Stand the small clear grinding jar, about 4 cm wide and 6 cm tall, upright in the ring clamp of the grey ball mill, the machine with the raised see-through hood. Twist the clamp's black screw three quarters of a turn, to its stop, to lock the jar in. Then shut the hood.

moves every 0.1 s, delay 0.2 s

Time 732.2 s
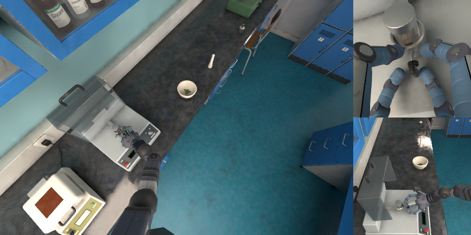C569 R424707299433556549569571513034t500474646i526499647m500525646r473500647e476633221

R501500500508494495500m499502501
R500500500m501500500
hold
hold
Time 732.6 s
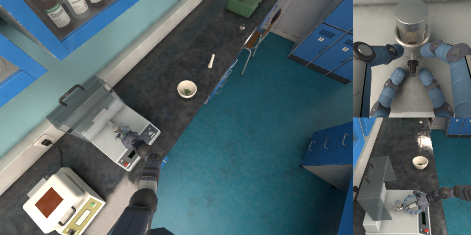C569 R424707299433556549573561531037t500474646i526500647m498527647r474500647e476633221

R502498499r499500500
R504495497500499499500t500499500i501500500m501501500
R506490495502499499500
R506483495504499499500t500499500i502500500r498500500
R503474495507499498500i501500500r499500500
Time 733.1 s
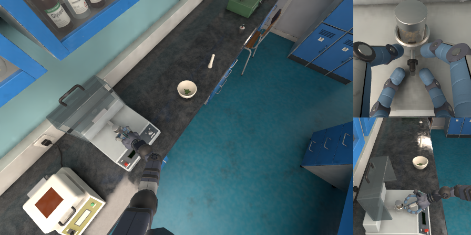C569 R425706299433556548573560532037t500473646i526500647m500527647r474500647e476633219

R498465497510498497500
R493459499513497495500
R490455502515497494500
R488454502516497494500
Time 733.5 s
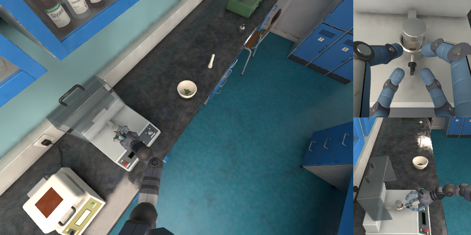C569 R426694297434553553574554539039t500473646i528500647m500528647r472500647e476636208

R488454502516497493500
R488454502516497491500
R489455503515496490500
R489456503514495490500
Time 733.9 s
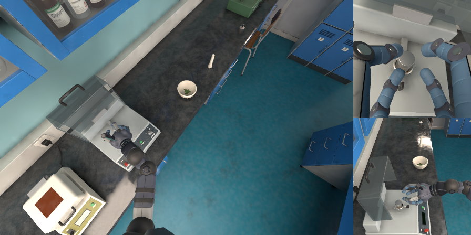C569 R421674298437547561577535553039t500473646i528500647m500528647r472500647e474638198

R489456503513495490500
R489456502513495489500
R489457503513495488500
R488460505512495488500
